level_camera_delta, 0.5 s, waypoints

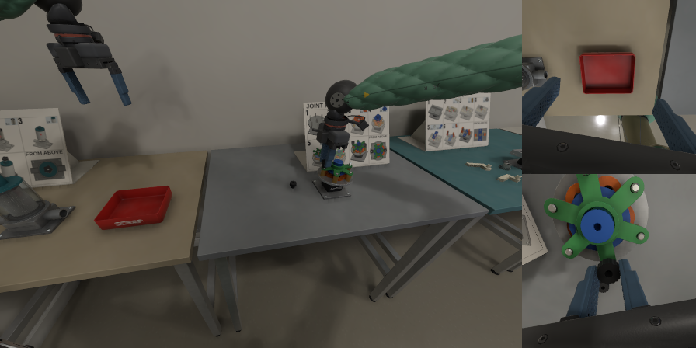R 227 317 523, 0 100 0, 18 0 -98, 25. L -419 109 496, -1 100 0, 100 1 -8, 110. Base. Camera 451, 0 58 81, 100 0 0

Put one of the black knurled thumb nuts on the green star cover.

R501502502500540499510 L500500501 B500500500
